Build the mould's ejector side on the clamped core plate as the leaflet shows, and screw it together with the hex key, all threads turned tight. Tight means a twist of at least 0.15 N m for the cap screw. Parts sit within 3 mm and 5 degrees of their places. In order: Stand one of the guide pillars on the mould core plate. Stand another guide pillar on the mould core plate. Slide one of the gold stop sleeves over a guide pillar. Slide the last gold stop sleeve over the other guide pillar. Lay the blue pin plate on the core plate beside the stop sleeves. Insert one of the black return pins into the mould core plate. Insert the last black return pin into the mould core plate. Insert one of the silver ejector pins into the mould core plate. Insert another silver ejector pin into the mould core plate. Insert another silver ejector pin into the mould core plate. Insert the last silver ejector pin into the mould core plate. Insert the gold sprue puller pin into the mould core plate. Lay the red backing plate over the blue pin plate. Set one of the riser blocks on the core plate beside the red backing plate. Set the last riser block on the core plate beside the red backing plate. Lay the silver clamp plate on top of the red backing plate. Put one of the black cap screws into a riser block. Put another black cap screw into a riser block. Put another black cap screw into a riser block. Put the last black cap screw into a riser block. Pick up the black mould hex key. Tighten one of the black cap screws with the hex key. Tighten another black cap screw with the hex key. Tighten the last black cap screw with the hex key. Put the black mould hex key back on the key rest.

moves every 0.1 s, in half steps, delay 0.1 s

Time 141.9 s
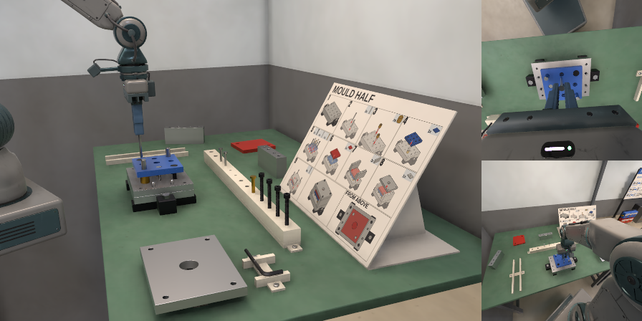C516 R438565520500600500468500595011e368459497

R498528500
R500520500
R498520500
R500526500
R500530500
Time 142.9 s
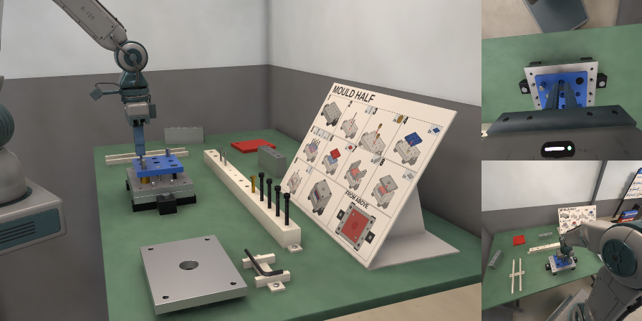C516 R437579520501600500468500595011e376461499

hold
hold
R500508500
R500518500
R500526502
R500526500
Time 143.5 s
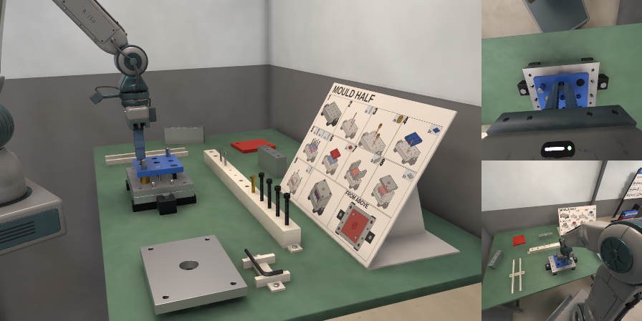C516 R437581520501600500468500595011e378461499

R500516500
R500506500500500500515
hold
R500500500
hold
R500496500
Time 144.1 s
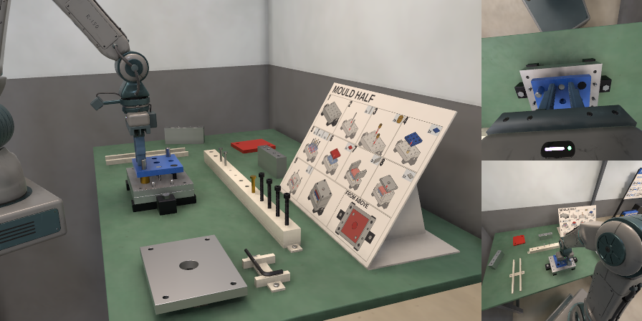C516 R437584520501600500468500595026e381462499

R505480503
R517462511
R541456528
R569462544e542510503
R590478556
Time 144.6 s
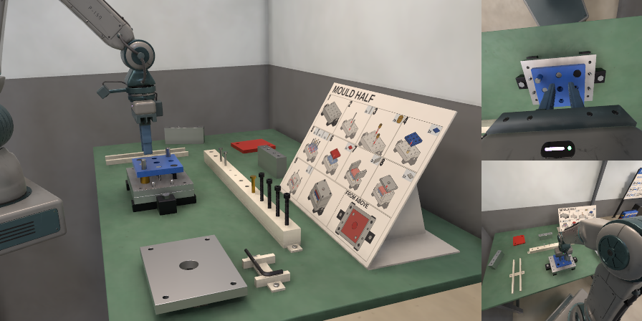C516 R443577524501600500468500595026e379462499

R597490561
R598498566
R600500566
R602502564
R600504564
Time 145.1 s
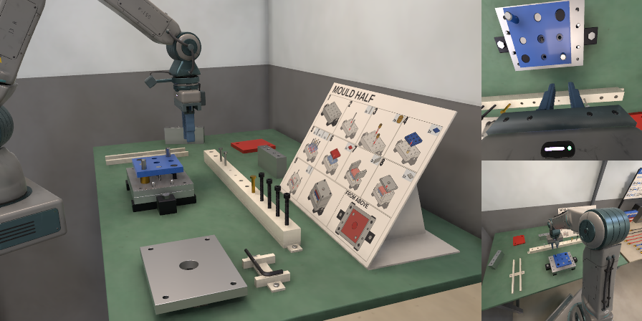C516 R468575540500600500468501595026e400469504

R591512562502500500500
R579522552
R552532532
R524536515
R505524505
